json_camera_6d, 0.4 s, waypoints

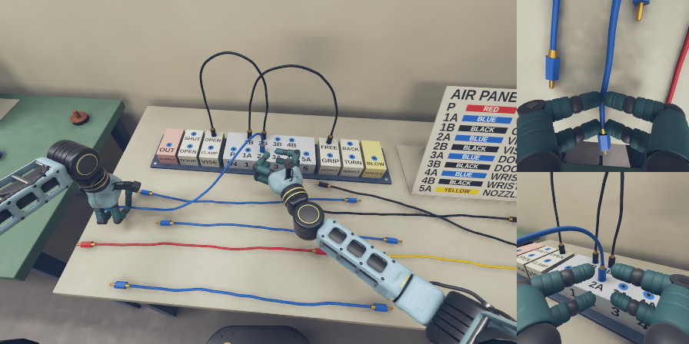R 33 -49 693, -34 -71 61, 94 -31 17, 15, tips 19 -16 109, 19 16 109, -19 16 109, -19 -16 109. L -367 102 692, 1 58 82, 2 82 -58, 0, tips 19 7 109, 19 -8 109, -19 -9 109, -19 9 109. Base. Head 0 54. Camera 644, 0 -58 -81
{"right": {"position": [0.033, -0.049, 0.693], "rotation": [-0.070, -0.630, -0.773, 0.936, -0.309, 0.167], "gripper": 0.015, "thumb": [0.019, -0.016, 0.109], "index": [0.019, 0.016, 0.109], "middle": [-0.019, 0.016, 0.109], "ring": [-0.019, -0.016, 0.109]}, "left": {"position": [-0.367, 0.102, 0.692], "rotation": [1.000, -0.022, 0.003, 0.020, 0.816, -0.578], "gripper": 0.000, "thumb": [0.019, 0.007, 0.109], "index": [0.019, -0.008, 0.109], "middle": [-0.019, -0.009, 0.109], "ring": [-0.019, 0.009, 0.109]}, "base": [0.000, 0.000, 0.000], "head": [0.001, 0.949]}

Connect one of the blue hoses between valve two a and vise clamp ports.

{"right": {"position": [0.033, -0.049, 0.693], "rotation": [-0.069, -0.629, -0.775, 0.936, -0.309, 0.167], "gripper": 0.015, "thumb": [0.019, -0.015, 0.109], "index": [0.019, 0.016, 0.109], "middle": [-0.019, 0.016, 0.109], "ring": [-0.019, -0.016, 0.109]}, "left": {"position": [-0.337, 0.057, 0.665], "rotation": [0.924, -0.356, -0.138, 0.298, 0.898, -0.323], "gripper": 0.000, "thumb": [0.019, 0.003, 0.106], "index": [0.019, -0.003, 0.105], "middle": [-0.019, -0.004, 0.106], "ring": [-0.019, 0.005, 0.106]}, "base": [0.000, 0.000, 0.000], "head": [0.000, 0.949]}
